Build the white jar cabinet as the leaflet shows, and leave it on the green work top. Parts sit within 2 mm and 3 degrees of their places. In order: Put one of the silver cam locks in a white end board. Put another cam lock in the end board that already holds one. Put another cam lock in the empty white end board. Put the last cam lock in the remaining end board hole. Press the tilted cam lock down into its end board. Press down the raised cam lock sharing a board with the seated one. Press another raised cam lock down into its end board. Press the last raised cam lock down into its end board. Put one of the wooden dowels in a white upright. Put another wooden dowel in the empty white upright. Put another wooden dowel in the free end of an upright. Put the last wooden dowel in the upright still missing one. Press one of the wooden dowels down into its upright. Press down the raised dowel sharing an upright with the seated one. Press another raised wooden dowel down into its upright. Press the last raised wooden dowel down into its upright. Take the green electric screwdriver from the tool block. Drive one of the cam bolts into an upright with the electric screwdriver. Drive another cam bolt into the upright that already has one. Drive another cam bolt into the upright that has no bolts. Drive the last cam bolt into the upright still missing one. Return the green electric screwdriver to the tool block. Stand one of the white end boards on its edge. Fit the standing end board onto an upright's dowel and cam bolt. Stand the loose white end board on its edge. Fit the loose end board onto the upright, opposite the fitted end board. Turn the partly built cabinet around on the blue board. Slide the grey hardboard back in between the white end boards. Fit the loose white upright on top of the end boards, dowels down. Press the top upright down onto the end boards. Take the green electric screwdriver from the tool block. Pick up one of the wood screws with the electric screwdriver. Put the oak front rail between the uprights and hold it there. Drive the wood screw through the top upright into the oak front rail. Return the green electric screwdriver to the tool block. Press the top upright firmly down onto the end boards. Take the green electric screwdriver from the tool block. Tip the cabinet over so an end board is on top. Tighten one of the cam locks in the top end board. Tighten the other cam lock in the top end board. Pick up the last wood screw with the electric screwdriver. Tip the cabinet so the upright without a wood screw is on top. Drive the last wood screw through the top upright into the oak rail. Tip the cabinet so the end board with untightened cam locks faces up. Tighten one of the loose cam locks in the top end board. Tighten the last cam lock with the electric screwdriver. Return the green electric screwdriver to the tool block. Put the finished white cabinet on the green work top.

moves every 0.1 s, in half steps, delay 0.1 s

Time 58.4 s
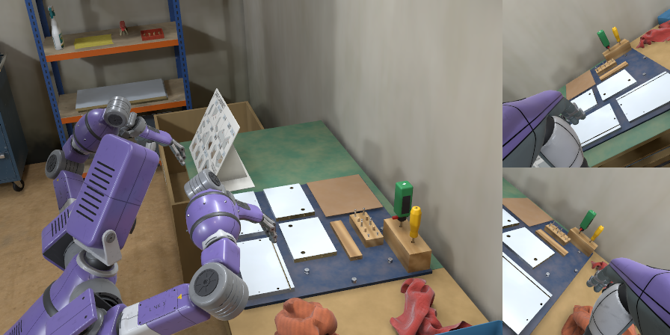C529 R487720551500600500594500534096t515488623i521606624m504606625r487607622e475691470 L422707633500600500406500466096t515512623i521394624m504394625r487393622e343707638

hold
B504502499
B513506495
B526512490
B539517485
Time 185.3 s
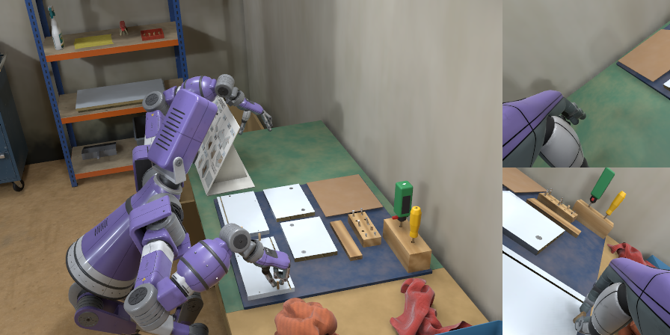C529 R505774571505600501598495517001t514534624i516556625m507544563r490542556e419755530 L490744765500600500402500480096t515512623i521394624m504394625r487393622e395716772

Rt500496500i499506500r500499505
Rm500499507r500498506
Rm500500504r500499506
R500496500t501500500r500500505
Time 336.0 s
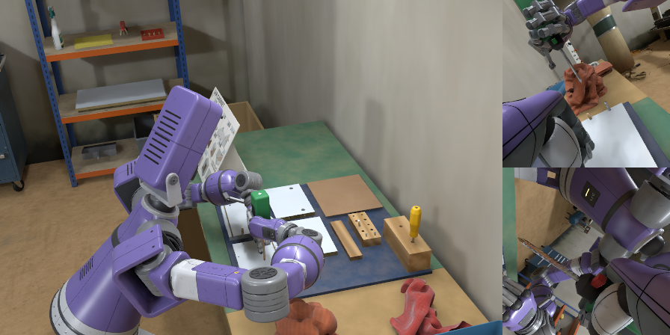C529 R498722585497506600400502497000t516544619i522557621m504548621r488555620e498697473 L493766603503594467463532587000t521456580i517452624m506456574r490460566e426761673

R589498562500532500500e525502539 L505404544505484504500
R586502559500532500500e524500540 L509426565506476505500
R586502562500534500500 L510454584509468505500
R586502562500534500500 L511480593510466506500
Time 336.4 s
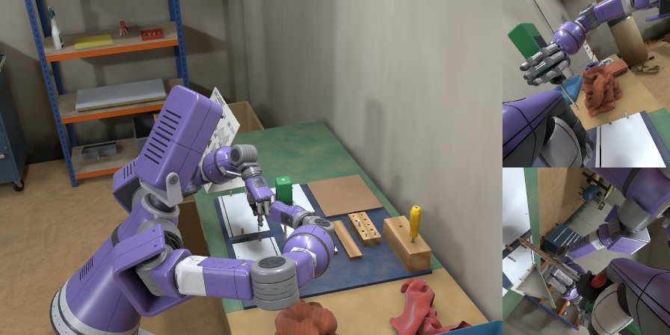C529 R515721597517505598401502517000t516544619i522557621m504548621r488555620e503696481 L494749612505595470453529584000t521456580i517452625m506456574r490460566e429750679

R586500562500534500500 L510496594511464509500
R588500560500534500500 L511500593511464509500
R586502562500534500500 L508500577510470506500
R586502562500532500500e520510561 L508500556507480504500
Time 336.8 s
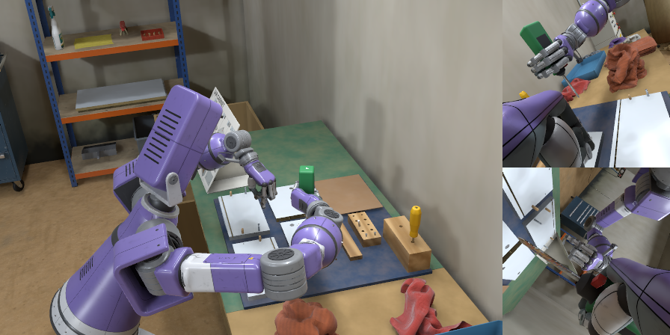C529 R536721611542505590409501542000t516544619i522557621m504548621r488555620e508699491 L496747634506598480429519568000t521456580i517452625m506456574r490460566e419741684

R586500562500532500500t504535477r500497499 L506502531504488501500
R588500563498534499500
R590502564498534499500
R588502563500534500500 L498500499
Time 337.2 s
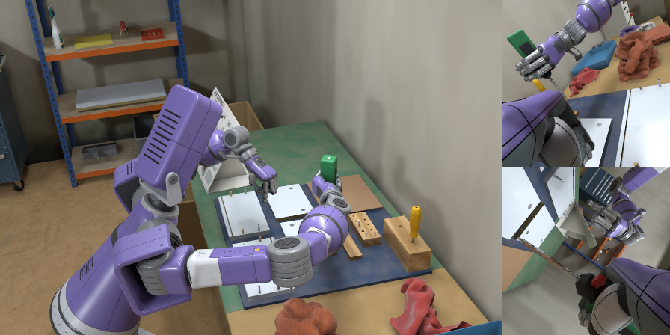C529 R553721622560505580420501560000t516545619i522557621m504548621r488554620e512702505 L497747640507598483424516563000t521456580i517452625m506456574r490460566e415738685

R590502564500534500500
R587504565500534500500
R582518561500530500500
R571538552499526502500
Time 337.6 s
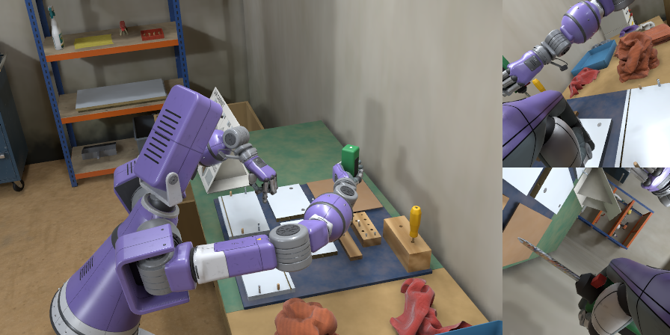C529 R574722636578505562438501578000t516545619i522557621m504548621r488554620e513707523 L497747640507598483424516563000t521456580i517452625m506456574r490460566e415738685

R547558534499518502500
R521566518
R506560505
R502542501
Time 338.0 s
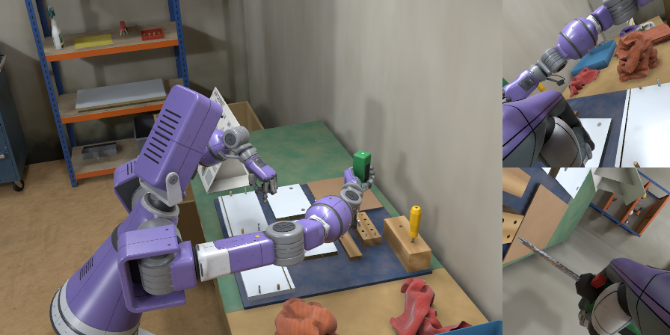C529 R583734642584506554446501584000t516545619i522557621m504548621r488554620e510716539 L497747640507598483424516564000t521456580i517452625m506456574r490460566e415738685

R500520500
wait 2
Rt503535477
hold
R497500500
hold
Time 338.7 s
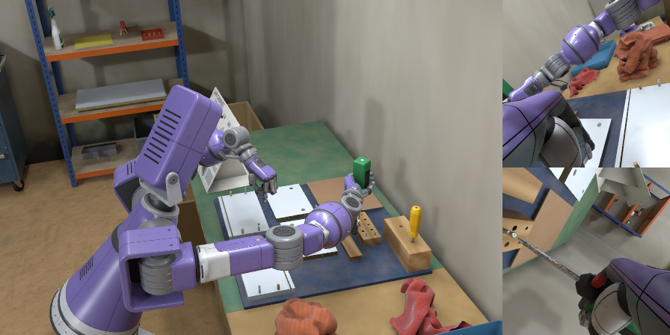C529 R584738642584505554446501584000t515545619i522557621m504548621r488554620e510720541 L497747640507598483424516564000t521456580i517452625m506456574r490460566e415738685

hold
R498498499
hold
hold
